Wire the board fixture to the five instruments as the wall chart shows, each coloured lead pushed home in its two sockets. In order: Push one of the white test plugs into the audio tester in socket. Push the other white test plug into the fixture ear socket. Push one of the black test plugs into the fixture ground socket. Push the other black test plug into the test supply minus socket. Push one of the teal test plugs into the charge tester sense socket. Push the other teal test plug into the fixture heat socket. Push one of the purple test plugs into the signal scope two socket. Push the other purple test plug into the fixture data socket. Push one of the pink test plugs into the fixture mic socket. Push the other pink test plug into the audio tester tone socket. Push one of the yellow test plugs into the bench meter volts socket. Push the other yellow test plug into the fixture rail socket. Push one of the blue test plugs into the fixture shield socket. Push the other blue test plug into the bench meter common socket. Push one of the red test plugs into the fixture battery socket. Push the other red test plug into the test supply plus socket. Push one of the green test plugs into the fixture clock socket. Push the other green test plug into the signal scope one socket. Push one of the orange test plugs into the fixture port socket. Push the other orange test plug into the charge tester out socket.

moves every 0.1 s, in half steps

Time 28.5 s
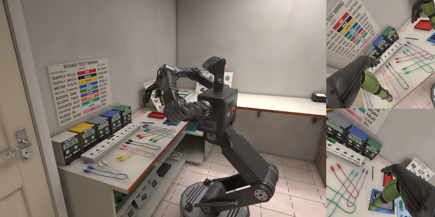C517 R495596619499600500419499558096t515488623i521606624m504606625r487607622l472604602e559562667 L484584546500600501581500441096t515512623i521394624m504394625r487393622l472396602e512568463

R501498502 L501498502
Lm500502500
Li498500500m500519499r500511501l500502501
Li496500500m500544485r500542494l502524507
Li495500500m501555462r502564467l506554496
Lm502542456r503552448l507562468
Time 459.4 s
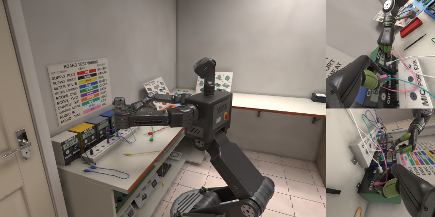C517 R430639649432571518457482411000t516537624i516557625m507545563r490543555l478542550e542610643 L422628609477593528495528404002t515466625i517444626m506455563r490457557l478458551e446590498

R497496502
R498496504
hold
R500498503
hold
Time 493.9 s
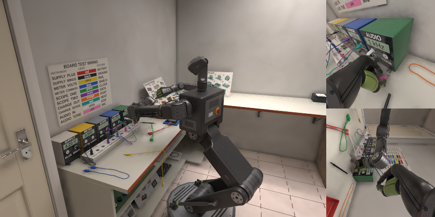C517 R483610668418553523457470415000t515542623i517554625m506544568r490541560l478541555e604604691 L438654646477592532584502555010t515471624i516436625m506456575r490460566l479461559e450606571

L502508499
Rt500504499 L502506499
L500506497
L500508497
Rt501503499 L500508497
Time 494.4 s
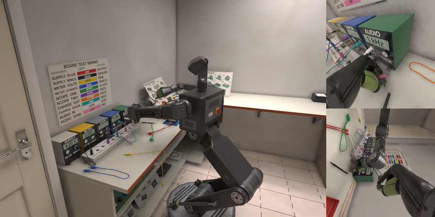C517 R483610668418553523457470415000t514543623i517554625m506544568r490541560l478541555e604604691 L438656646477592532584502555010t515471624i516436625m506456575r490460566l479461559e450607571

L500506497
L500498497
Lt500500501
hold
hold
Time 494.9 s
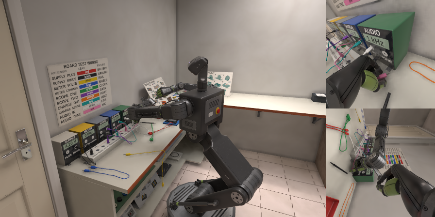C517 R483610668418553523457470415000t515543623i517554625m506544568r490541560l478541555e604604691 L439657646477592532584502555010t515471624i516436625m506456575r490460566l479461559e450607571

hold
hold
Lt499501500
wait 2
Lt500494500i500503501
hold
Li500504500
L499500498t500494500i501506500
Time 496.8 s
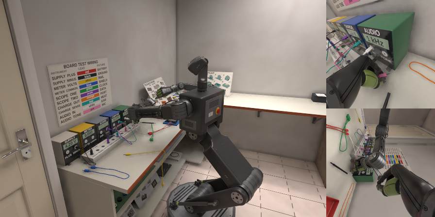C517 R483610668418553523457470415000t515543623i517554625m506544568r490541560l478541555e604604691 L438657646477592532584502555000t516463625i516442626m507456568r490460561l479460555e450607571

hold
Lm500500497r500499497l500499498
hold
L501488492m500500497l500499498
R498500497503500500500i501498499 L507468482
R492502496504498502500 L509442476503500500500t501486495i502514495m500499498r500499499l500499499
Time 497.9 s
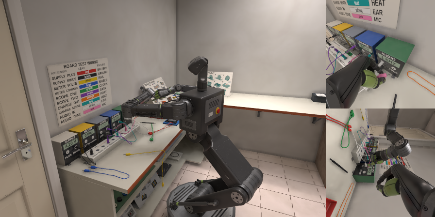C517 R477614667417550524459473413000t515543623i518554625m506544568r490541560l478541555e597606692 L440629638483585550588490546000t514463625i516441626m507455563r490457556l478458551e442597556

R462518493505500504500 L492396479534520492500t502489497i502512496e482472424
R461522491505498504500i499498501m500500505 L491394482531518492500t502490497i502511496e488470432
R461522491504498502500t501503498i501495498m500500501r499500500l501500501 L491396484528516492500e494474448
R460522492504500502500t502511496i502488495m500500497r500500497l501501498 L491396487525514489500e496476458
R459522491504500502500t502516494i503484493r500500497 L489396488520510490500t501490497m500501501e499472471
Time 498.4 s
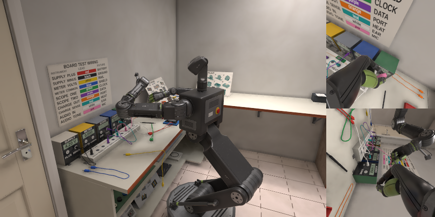C517 R465620665416547525460476411000t515540624i517550625m506544573r490540565l479539559e587610691 L438600635500569573592472526000t515463625i516441626m507455563r490457556l478458551e439590539

R459522491504498502500t501509498i501494498m500500497r500500497l501500497 L489394488517508490500e501468484
R457522492504498502500t501504499i499501500m500500497r500500497l501500497 L488392491513506488500e502462493
R457524492504500502500t500503499m500500497l500500498 L487396492509502486500t502489497
R457524492506500501500t500503499i499502500m500500499r500501499 L488396494505496486500
R456522490507498502500i500501500m500500501r500501501l500500501 L489392495502492486500t501490497m500500499
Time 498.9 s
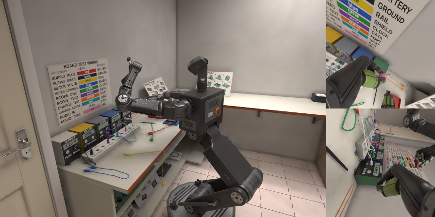C517 R453627663415545526461479410000t514539624i518550625m506544569r490540561l479539555e575614688 L434571633510560579589459521000t515463625i516441626m507456564r490457556l478458551e440579540

R464520492m500500502r500501502l500500502 L493408498499492486500e518438531
R476512495m500500502 L498438497497492490500t502488496i502512496e517442517
R488504497501500502500m500500502 L500466497498494494500t502486495i502514495e512462506
Rr500500501 L502484499t502488496i502512496e506484501
Lt501490497i501511497
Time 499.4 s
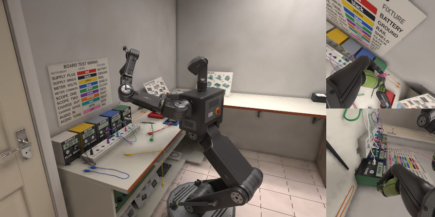C517 R446630662414544526463481409000t514539624i518550625m506544571r490541563l479539557e569617685 L433557632510560579583452526000t515463625i516441626m507456563r490457556l478458551e444567544

hold
Rt501503499i500501500
Lm500500501
hold
R503498500
R504498502 L503498500
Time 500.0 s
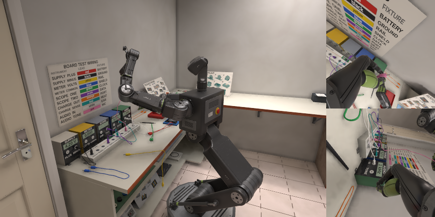C517 R446630662414544526463481409000t514539624i518550625m506544572r490541564l479539557e569617685 L433557632510560579584452526000t514463625i515441626m507456564r490457556l478458551e444567544

hold
Rm500500499
Rr500500499
hold
B500499501
B501492508
B502479521
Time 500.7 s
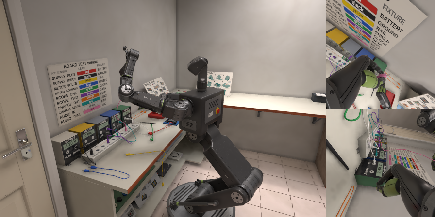C517 R446630662414544525463481409000t514539624i518550625m506544571r491541563l479539557e569617687 L432557631509560579583452527000t514463625i515441626m507456564r490457556l478458551e445567544

Rt500503498 L508496504498498501500 B503464535
B504453545
B505447551
Rt501504499i501500500m500500499r499500499l500500499 B506445553
Rm500500498 B506449550
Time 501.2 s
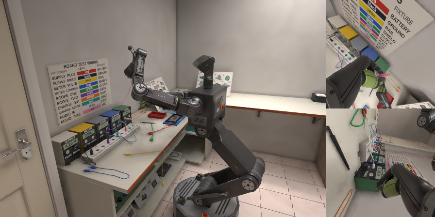C517 R447630662411544510479480404000t514539623i518550625m506544571r490541563l479539557e563617706 L439556631495561579578452542000t514463625i515441626m507456564r490457556l478458551e465566545

Rr500500498l500501498 B505457543
B503469531
Rm500500499 L500498493 B501483517
hold
hold
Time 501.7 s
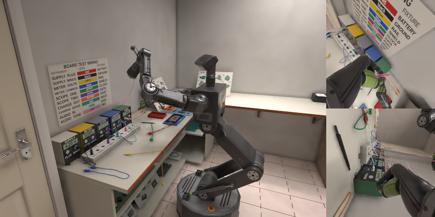C517 R446630662410544501489480403000t514539623i519550625m506544569r490541561l478540555e557617717 L441557629487561578573452549000t514463625i515441626m507456564r490457556l478458551e476567547

hold
hold
Ri500501500
hold
hold
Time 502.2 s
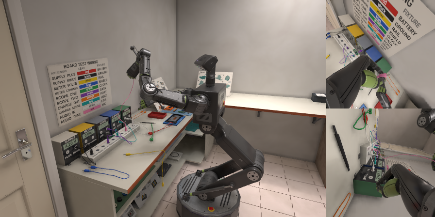C517 R446630662410544502489481403000t514539623i519550625m506544568r490541561l478540555e558617717 L441557629487561578573452549000t514463625i515441626m507456564r490457556l478458551e476566547

hold
L500520503499496498500
L499544508498494494500
L498570514496490491500
L496588518493486488500
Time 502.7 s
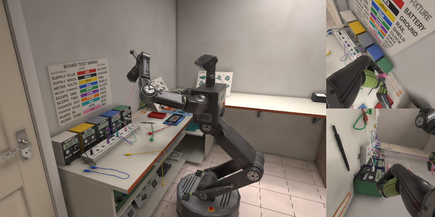C517 R446630661410544502489481403000t514539623i519550625m506544568r490541561l478540555e558617717 L440566630486562577569450553000t514463625i515441626m507456564r490457556l478458551e475571547

L494600519493484488500
L494600519493482488500e491534512
L496598518492482489500
L497596517491482487500
L496598518491482487500
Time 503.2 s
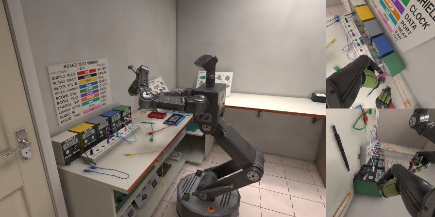C517 R446630661410544502489481403000t514539623i519550625m506544568r490541561l478540555e558617717 L438594635482570569553447567000t514463625i515441626m507456564r490457556l478458551e472581551

L494598519489480488500
L495598516489478488500
L495598516489476488500
Ri500502500 L495598516489478488500e500536534
Rt500503499i500502500 L495594514491482492500e501530532
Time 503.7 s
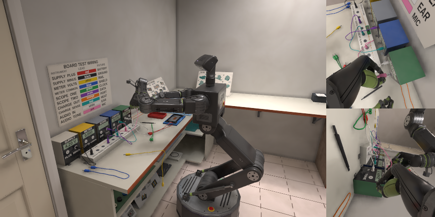C517 R446630661410544502489481403000t514539623i519550625m506544568r490541561l478540555e558617717 L436623640477578558532450581000t514463625i515441626m507456564r490457556l478458551e471592561

Ri500502500 L496570505496490495500t502489497i502512496r499500501
Ri500502500 L498542501499496498500t502490497r499500500
Rt500503498i500502500 L499516498i502511496
Ri500502500 L503504500
Ri500502500
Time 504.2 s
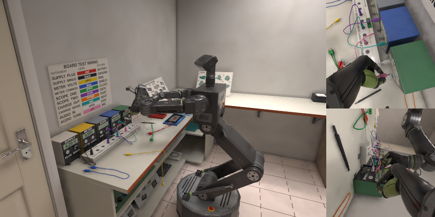C517 R446630661410544502489481403000t514539623i519550625m506544568r490541561l478540555e558617717 L435634641476580555526451583000t514463625i516441626m507456564r490457556l478458551e471596563

Rt500503499i500502500 Ll501500501
Ri500502500
Ri500502500
Ri500502500
Ri500502500
Lt502489497i501512497
L503498498504498505500t502488496m500500499
Ri500501500 L506502498506496508500i502513496l500500499
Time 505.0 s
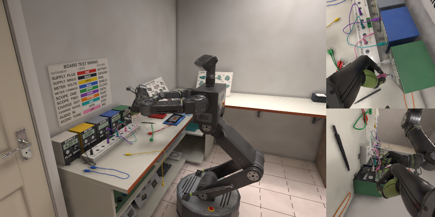C517 R446630662410544502489481403000t514539623i519550625m506544568r490541561l478540555e558617717 L435634641474578556527450582000t515463625i515441627m507456564r489457557l478458552e471597563

L507508500509494513500m500499499
L508512504513494518500e502532486
L508518507514494519500e508568494
Ri500502500 L505520506514492519500e516594505
Ri500502500 L502522506513492518500t502487496e523596511
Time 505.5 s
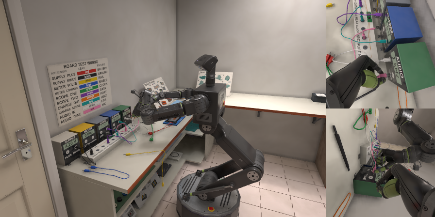C517 R446630661410544502489481403000t514539623i519549625m506544568r490541561l478540555e558617717 L436638643459566563530445577000t515463625i516441626m507455563r489457556l478458551e473611560

Ri500502500 L500520507513492518500t503485495i503515494e524580509
Ri500502500 L500514507509494513500t503483494i503517493e518550507
Ri500502500 L499506506505498506500t502485495i502515495r500499499e509522506
Ri500502500 L500500503502498503500t501488496i501512496
Ri500502500
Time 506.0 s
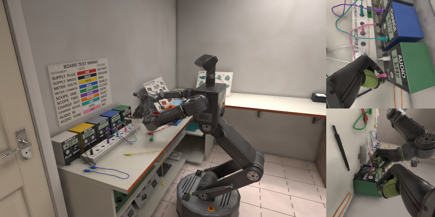C517 R446630661410544502489481403000t514539623i519549625m506544568r490541561l478540555e558617717 L436641644452558565532442575000t515463625i516441626m507455563r490457556l478458551e477622562

Ri500502500 Li502512496
Ri500502500
Ri500502500
Ri500502500
Ri500502500
Ri500502500
Ri500502500
Ri500502500 L503498500499498498500
Ri500502500 L502496503498496497500
Ri500502500 L501496504498496497500
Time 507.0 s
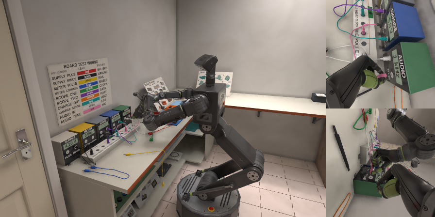C517 R446630661410544502489481403000t514539623i519549625m506544568r490541561l478540555e558617717 L436641645451559564530442576000t514463625i516441626m507455563r490457556l478458551e477622563

Ri500502500 L498498504
Ri500502500
Ri500502500
Ri500502500
Ri500502500
Ri500502500
Ri500502500
Ri500502500
Ri500502500
Ri500502500
Ri500502500 L500496500
Ri500502500 L498496501
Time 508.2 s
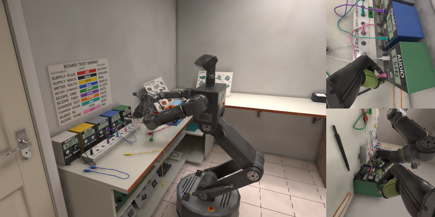C517 R446630662410544502489481403000t514539623i519549625m506544568r490541561l478540555e558617717 L435641645451560563529443577000t514463625i516441626m507455563r490457556l478458551e477622564

Ri500502500 L497496502
Ri500502500 L494498502
Ri500502500 L494498502
Ri500502500 L497496502
Ri500502500 L498496501
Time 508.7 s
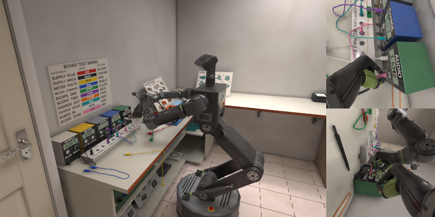C517 R446630662410544502489481403000t514539623i519549625m506544568r490541561l478540555e558617717 L434641646451560563529443577000t514463625i516441626m507455563r490457556l478458551e477621565

Ri500502500
Ri500502500 Lt502487496i502513495
Ri500502500 Lt503485495i503516494
Ri500502500 Lt503483495i503517494
Ri500502500 Lt503481493i503519493
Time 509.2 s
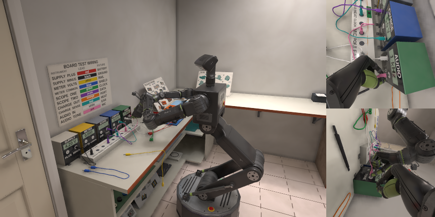C517 R446630661410544502489481403000t514539623i519549625m506544568r490541561l478540555e558617717 L433641646451560563529443577000t514463625i516441626m507455563r490457556l478458551e477621565

Ri500502500 Lt503476491i504525490
Ri500502500 L500498503t505465482i507536481r500501501l500500501
Ri500502500 L496498505t506465482
Ri500502500 L496498508t507462479i508540477
Ri500502500 Lr500499499l501500500
